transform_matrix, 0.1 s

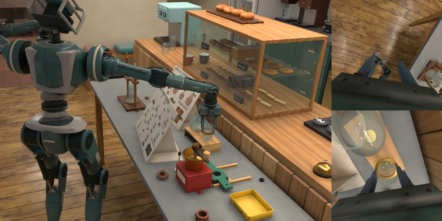R 122 -770 128, -1 0 -100, 29 -96 0, 53. L 441 282 337, 1 1 -100, 62 -79 0, 65. Base. Camera -1574 -834 982, 90 16 -42, 18 -98 3
right matrix: 0.956 0.293 -0.010 0.122 0.292 -0.956 -0.003 -0.770 -0.011 0.000 -1.000 0.128; gripper: 0.053
left matrix: 0.785 0.619 0.009 0.441 0.619 -0.786 0.007 0.282 0.011 0.000 -1.000 0.337; gripper: 0.065
base: 0.000 0.000 0.000

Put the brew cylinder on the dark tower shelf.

right matrix: 0.956 0.293 -0.011 0.123 0.292 -0.956 -0.003 -0.766 -0.011 0.000 -1.000 0.154; gripper: 0.045
